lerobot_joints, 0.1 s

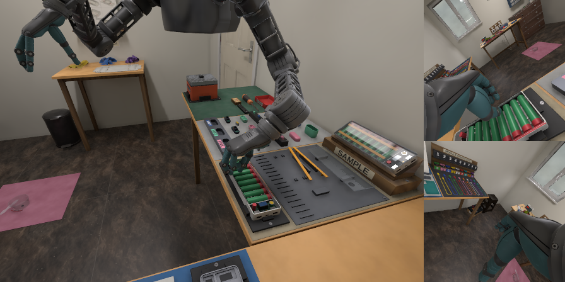R joints 49 18 -50 111 22 -104 54, 529 -36 313, 0 0 -100, 100 0 0, 96, tips 15 -12 123, 21 106 124, 4 106 125, -13 107 122. L joints -36 16 39 111 73 -69 -67, 282 450 50, 10 -8 -99, -84 52 -12, 16, tips 15 -31 124, 24 -62 125, 6 -62 125, -10 -40 66. Torso joints 456. Base. Camera 659 715 431, -61 -58 -53, -69 73 0
{"right_j1.pos": 49.1, "right_j2.pos": 18.1, "right_j3.pos": -49.6, "right_j4.pos": 111.3, "right_j5.pos": 21.6, "right_j6.pos": -104.4, "right_j7.pos": 54.3, "right_grip.pos": 100, "right_thumb_x.pos": 14.9, "right_thumb_y.pos": -12.0, "right_thumb_z.pos": 123.1, "right_index_x.pos": 21.1, "right_index_y.pos": 105.6, "right_index_z.pos": 124.2, "right_middle_x.pos": 3.9, "right_middle_y.pos": 106.3, "right_middle_z.pos": 125.3, "right_ring_x.pos": -12.5, "right_ring_y.pos": 106.7, "right_ring_z.pos": 121.6, "left_j1.pos": -35.8, "left_j2.pos": 15.7, "left_j3.pos": 38.9, "left_j4.pos": 111.1, "left_j5.pos": 73.0, "left_j6.pos": -69.5, "left_j7.pos": -67.3, "left_grip.pos": 16, "left_thumb_x.pos": 14.7, "left_thumb_y.pos": -31.4, "left_thumb_z.pos": 124.2, "left_index_x.pos": 23.6, "left_index_y.pos": -62.1, "left_index_z.pos": 125.3, "left_middle_x.pos": 6.1, "left_middle_y.pos": -61.8, "left_middle_z.pos": 125.3, "left_ring_x.pos": -9.8, "left_ring_y.pos": -40.5, "left_ring_z.pos": 65.5, "t1.pos": 456.1, "forward.pos": 0.0, "left.pos": 0.0, "turn_left.pos": 0.0}

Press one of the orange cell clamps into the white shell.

{"right_j1.pos": 49.0, "right_j2.pos": 18.1, "right_j3.pos": -49.6, "right_j4.pos": 111.4, "right_j5.pos": 21.6, "right_j6.pos": -104.5, "right_j7.pos": 54.3, "right_grip.pos": 100, "right_thumb_x.pos": 14.9, "right_thumb_y.pos": -12.0, "right_thumb_z.pos": 123.1, "right_index_x.pos": 21.1, "right_index_y.pos": 105.6, "right_index_z.pos": 124.2, "right_middle_x.pos": 3.9, "right_middle_y.pos": 106.3, "right_middle_z.pos": 125.3, "right_ring_x.pos": -12.6, "right_ring_y.pos": 106.7, "right_ring_z.pos": 121.6, "left_j1.pos": -39.3, "left_j2.pos": 15.0, "left_j3.pos": 42.2, "left_j4.pos": 112.4, "left_j5.pos": 75.4, "left_j6.pos": -70.7, "left_j7.pos": -69.2, "left_grip.pos": 17, "left_thumb_x.pos": 14.8, "left_thumb_y.pos": -30.8, "left_thumb_z.pos": 124.2, "left_index_x.pos": 23.6, "left_index_y.pos": -62.7, "left_index_z.pos": 125.3, "left_middle_x.pos": 6.1, "left_middle_y.pos": -62.2, "left_middle_z.pos": 125.3, "left_ring_x.pos": -9.9, "left_ring_y.pos": -40.6, "left_ring_z.pos": 65.7, "t1.pos": 456.1, "forward.pos": 0.0, "left.pos": -0.1, "turn_left.pos": 0.0}
